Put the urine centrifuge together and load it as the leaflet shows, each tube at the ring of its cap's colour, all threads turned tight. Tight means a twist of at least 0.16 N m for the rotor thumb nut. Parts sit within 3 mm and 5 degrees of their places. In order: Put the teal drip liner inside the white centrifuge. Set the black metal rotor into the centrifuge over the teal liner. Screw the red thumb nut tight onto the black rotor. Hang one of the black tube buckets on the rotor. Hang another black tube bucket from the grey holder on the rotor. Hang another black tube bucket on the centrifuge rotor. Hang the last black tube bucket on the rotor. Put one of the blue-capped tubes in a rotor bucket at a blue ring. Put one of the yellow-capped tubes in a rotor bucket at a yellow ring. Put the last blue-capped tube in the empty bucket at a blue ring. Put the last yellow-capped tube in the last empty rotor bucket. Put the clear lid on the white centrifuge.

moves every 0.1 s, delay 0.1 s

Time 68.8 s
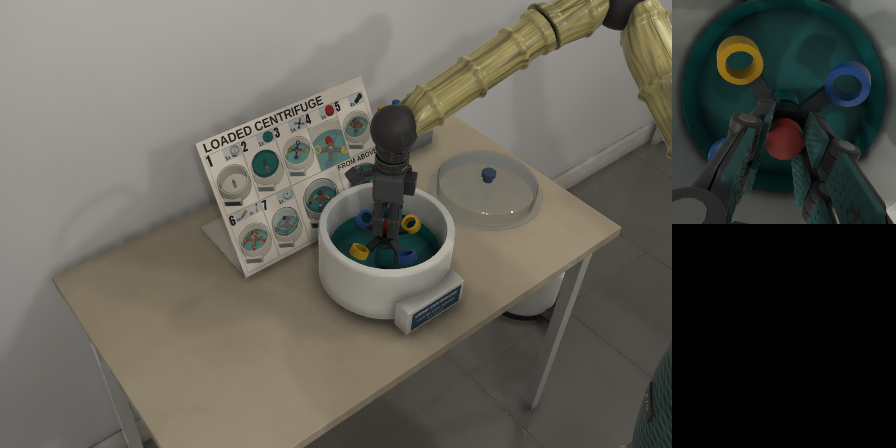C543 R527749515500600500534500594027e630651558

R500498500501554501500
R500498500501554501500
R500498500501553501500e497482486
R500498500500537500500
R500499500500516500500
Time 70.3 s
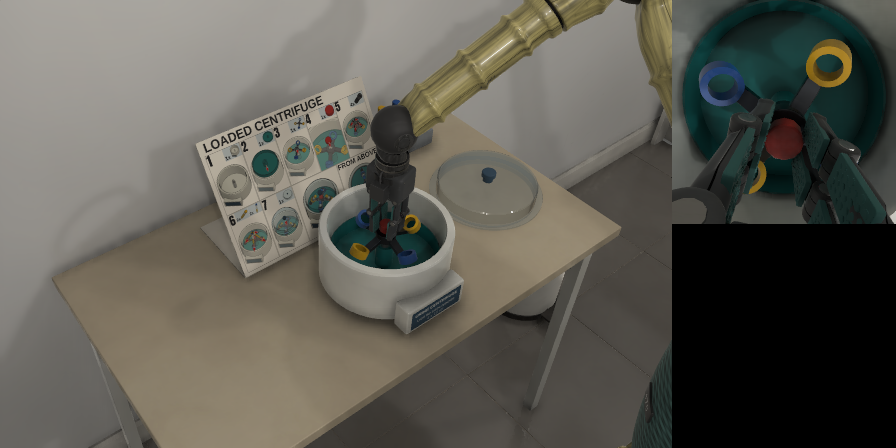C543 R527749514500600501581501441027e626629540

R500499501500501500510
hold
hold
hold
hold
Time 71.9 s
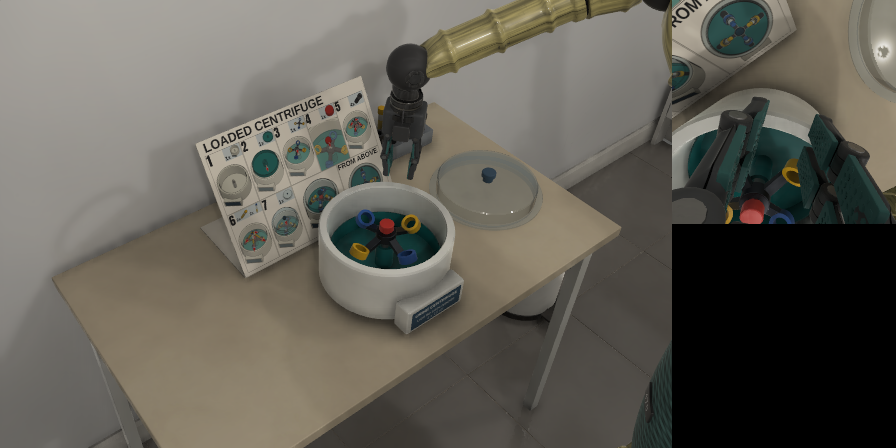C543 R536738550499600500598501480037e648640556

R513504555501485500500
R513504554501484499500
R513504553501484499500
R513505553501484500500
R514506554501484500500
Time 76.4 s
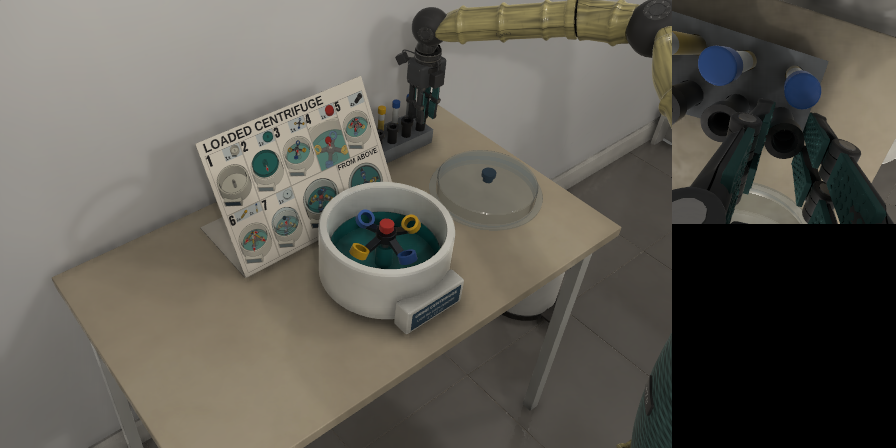C543 R557762630500600499581500558027e659675574

hold
hold
R500501500
hold
R501501500
hold
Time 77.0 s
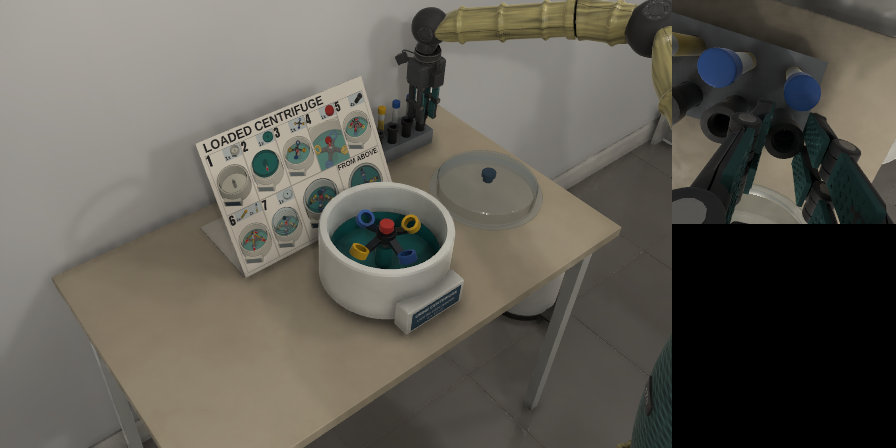C543 R557762630500600499581500558027e659675574

hold
R500487499
R500471499
R500456494502500501500
R500450487504500502500
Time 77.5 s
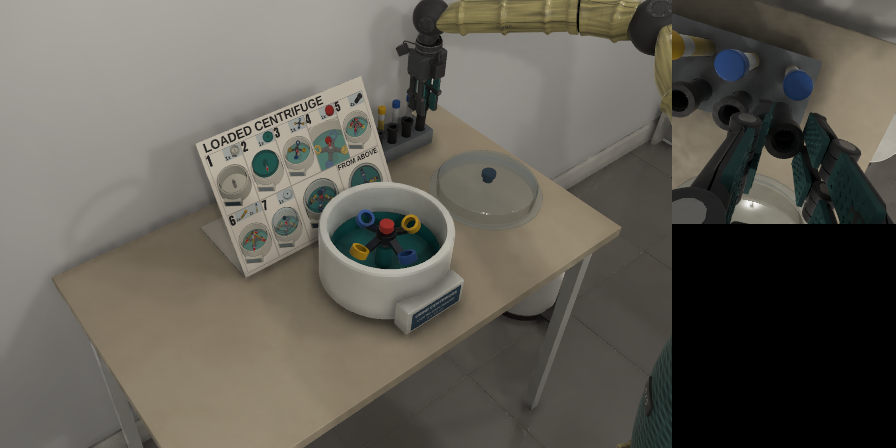C543 R557754630500600499581501558027e660673574

R497452474505500503500
R493459463505500503500
R491468454506500504500
R489475449505499504500
R489482447505499503500
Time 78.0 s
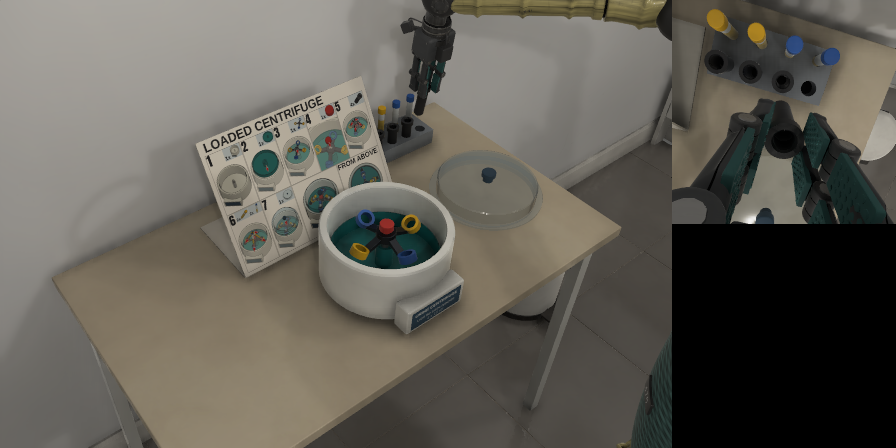C543 R554732613493599510581500558027e671665571

R487487447504500503500
R487491446504500504500
R488493447504500504500
R488496448504500503500
R488499449503500503500
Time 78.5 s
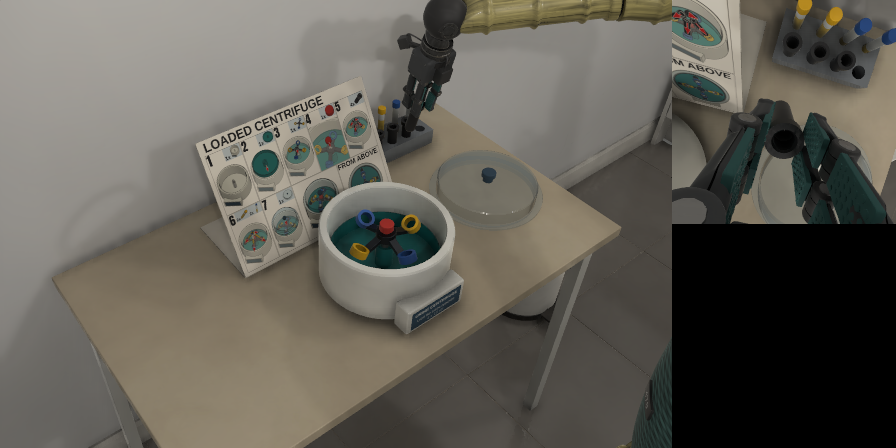C543 R547725583487597520581499559027e673658568

R488501451503500504500
R489502450503499504500
R487500446503499503500
R485499444504500503500
R485501443504500503500
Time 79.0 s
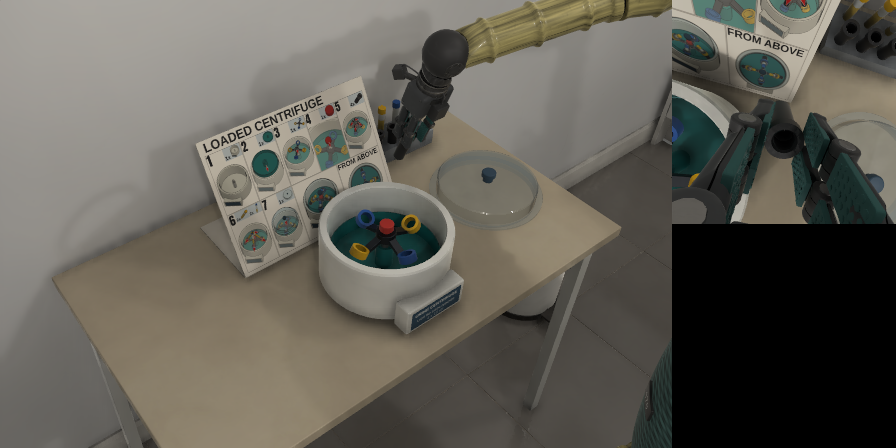C543 R539725555481595527581499559027e666647562

R485503444505499504500
R485505448505499504500
R485509449504500504500
R483514453504500504500e461482478
R483518461505499504500e461488480
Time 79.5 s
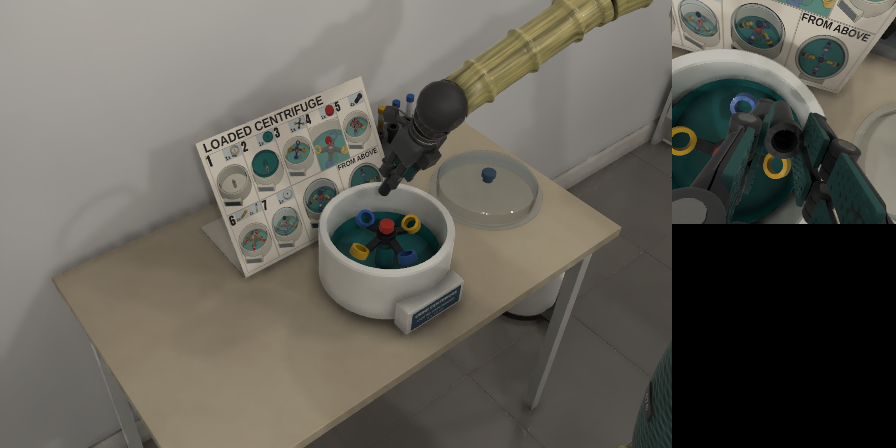C543 R531728526475590536581499558027e649632550

R487520477504499503500
R492518492502500503500
R496510499
hold
hold
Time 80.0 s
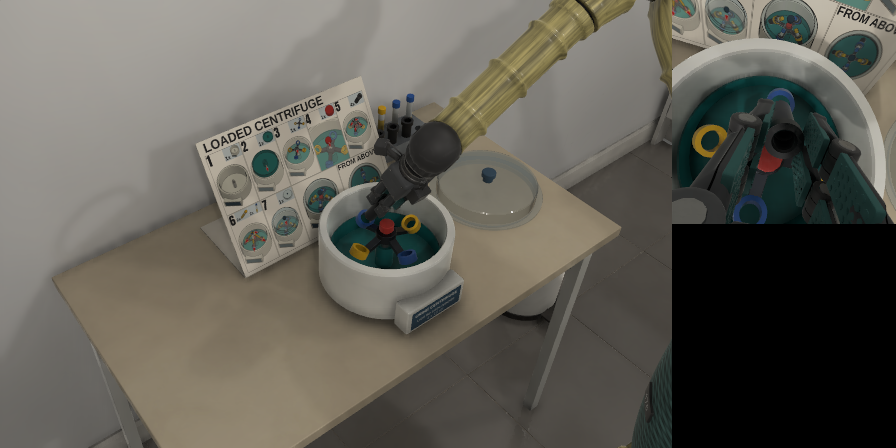C543 R526737518471587540581499559027e635629544

hold
R500500500
hold
R500500501
hold
R500500501
hold
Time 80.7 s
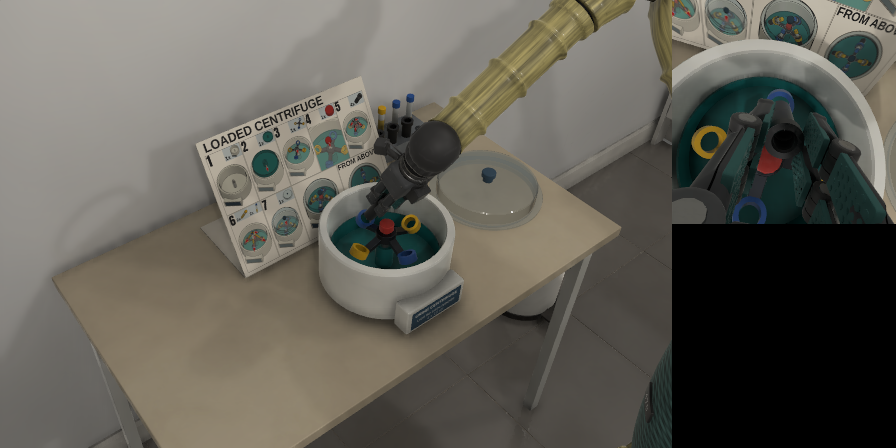C543 R525737518471587540581500559027e635629544

hold
hold
R497504499503501499500
R494508499504502498500
R493511500503502498500
R495513504
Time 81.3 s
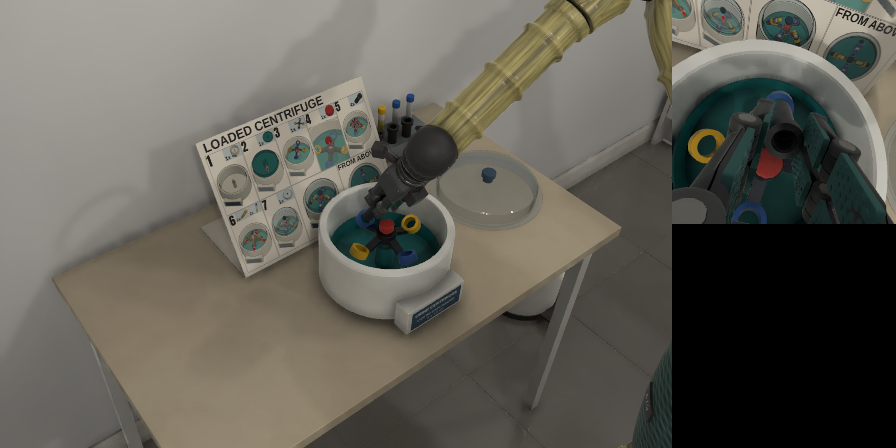C543 R524738519473586543582497558027e631628542

R495518509
R492523511
R491523510
R493521509
R494516507
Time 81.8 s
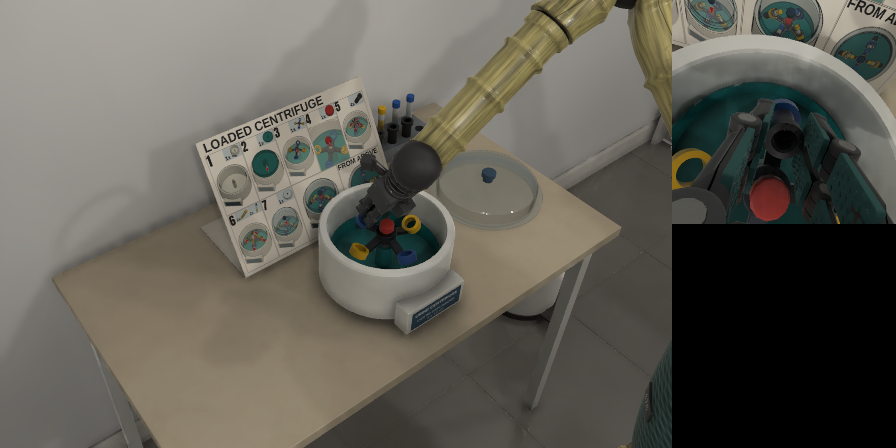C543 R520749523474586544582495557027e624633543

R495512505
R497507502
hold
hold
R500502501500500500510
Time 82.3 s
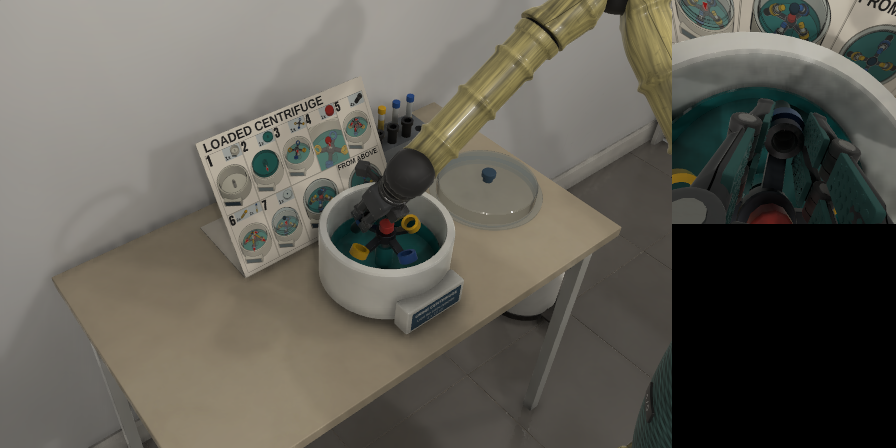C543 R518754525474586544582496557027e621635544

R500502501500500500508
hold
hold
R500499499
hold
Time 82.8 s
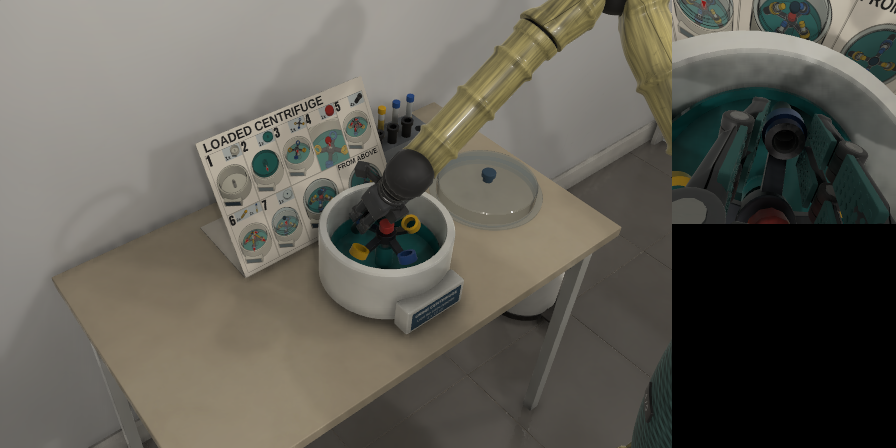C543 R518755526474586544582496557036e621636544

hold
hold
R503487496499500499500
R507473496498500499500
R512465510496500497500
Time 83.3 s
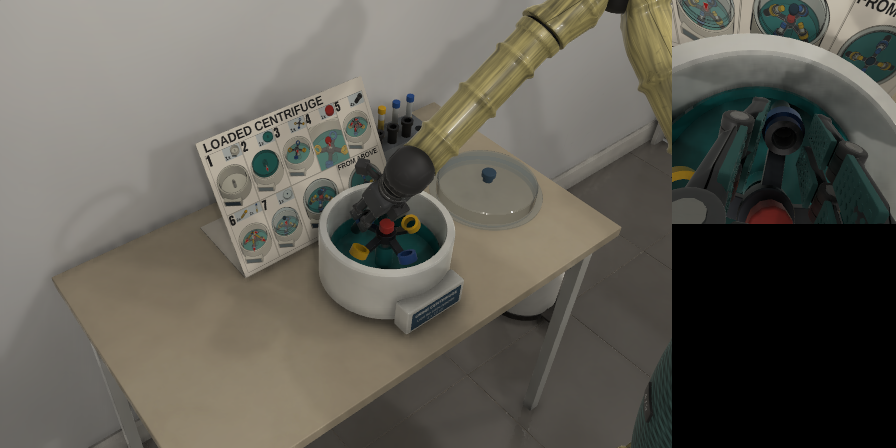C543 R519751525475586543582495557036e622635544

R515466528493500496500
R515474543492500495500
R515484551493500495500
R514490552494500496500
R514494553494500496500
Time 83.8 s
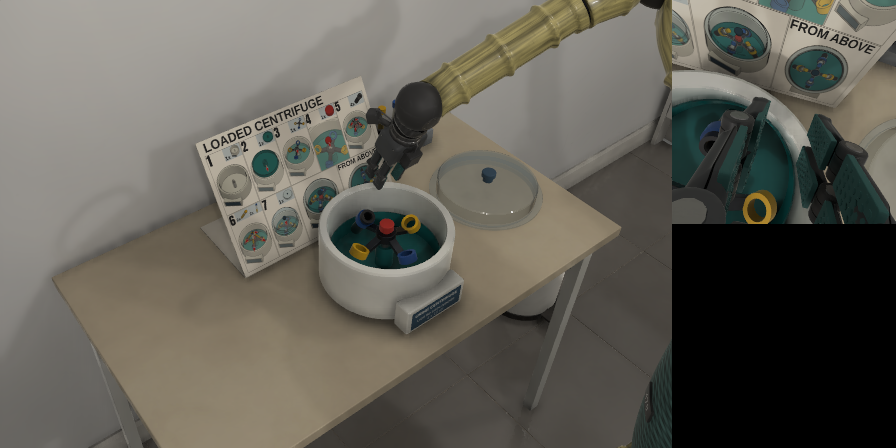C543 R527737544481593532581497558036e643638553

R514497554495500496500e526526521
R513499554495501496500
R513501553495501496500
R513501553496500497500
R513502553496500497500
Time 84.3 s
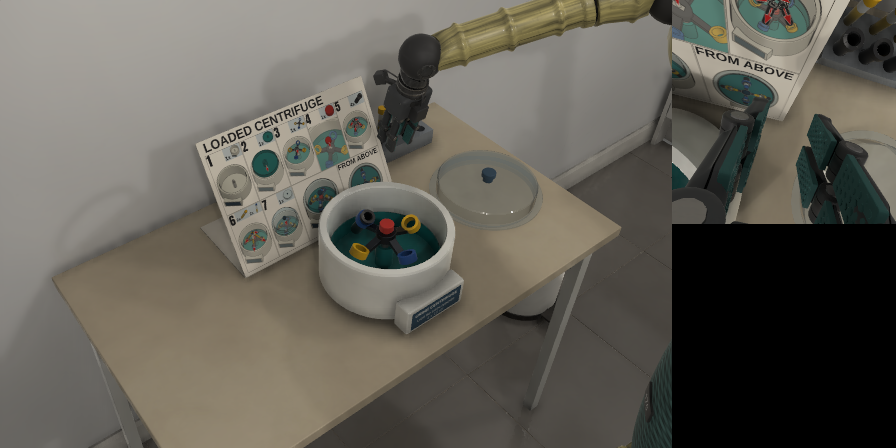C543 R535737573487597521581498558036e658651564

R512504554495500496500
R512506554495500496500
R512507553495500496500
R513510551495500496500
R512513550495500496500
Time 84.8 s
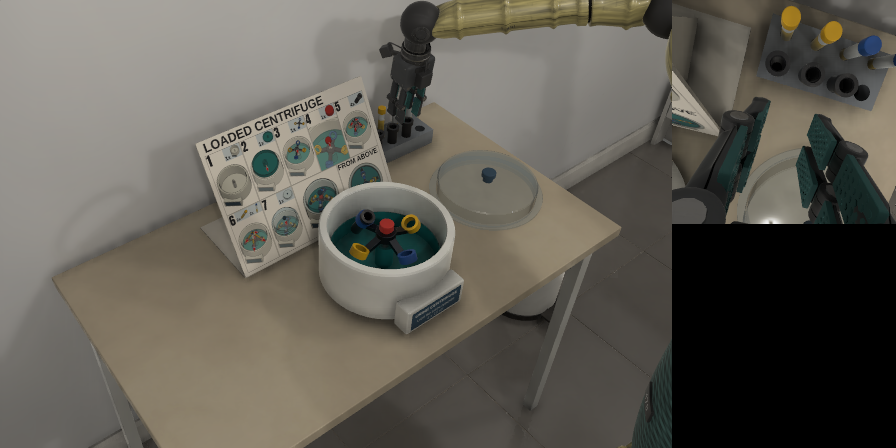C543 R542740603494599510581499559036e661661569

R510519545495501496500
R508522537496501496500
R505521524497500497500
R502517511498500499500
R501509501
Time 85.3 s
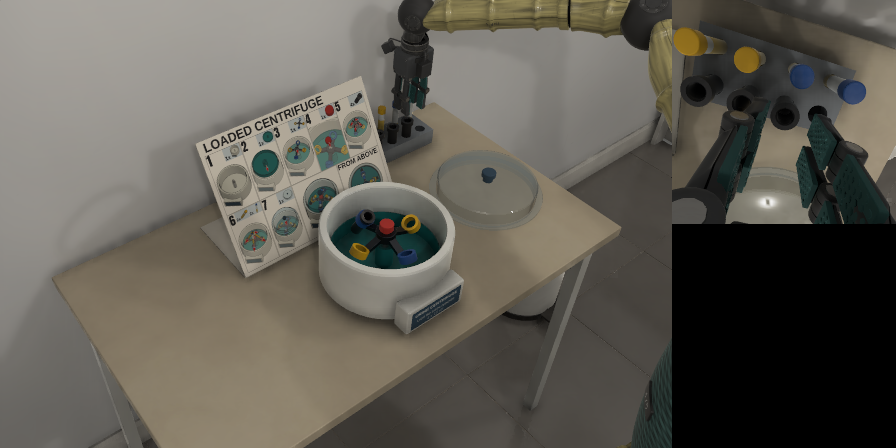C543 R547751623500600501581500558036e654669572

R500501497501500500500
R499497496
hold
hold
hold
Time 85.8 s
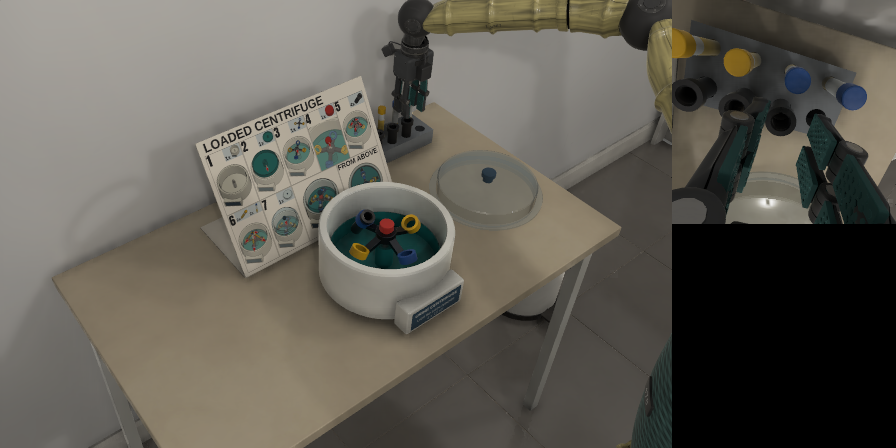C543 R547753623500600501581500558036e654669572

R500499497
R499499496
R500499496
hold
hold
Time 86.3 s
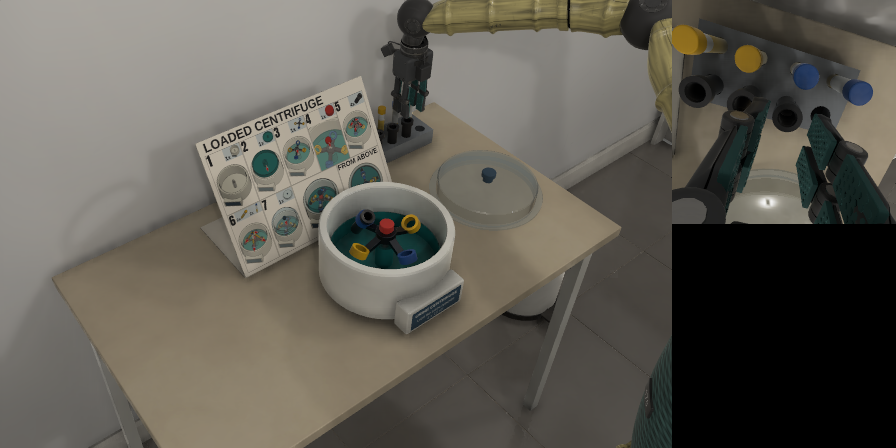C543 R547751622500600501581499558036e654669572

hold
hold
R499501501
R498501500 B501500498
R498501499500499500500 B501500496
